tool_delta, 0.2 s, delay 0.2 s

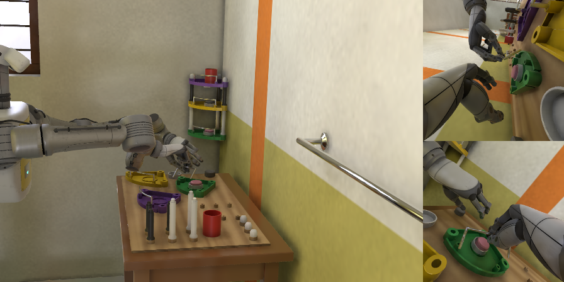R -85 569 2017, 45 87 22, 78 -50 37, 0, tips 18 47 134, 26 57 136, 7 56 134, -11 45 62. L -41 573 2134, 80 58 -16, -13 43 89, 64, tips 12 -11 134, 26 -91 136, 7 -90 136, -11 -43 72. Base. Camera 663, 1 22 98, 100 -3 0

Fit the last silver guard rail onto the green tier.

R505516513500500500500t500504498i499495498m501500499r500500500 L500500500500500500501t500501500i500500500m500500500r500500500
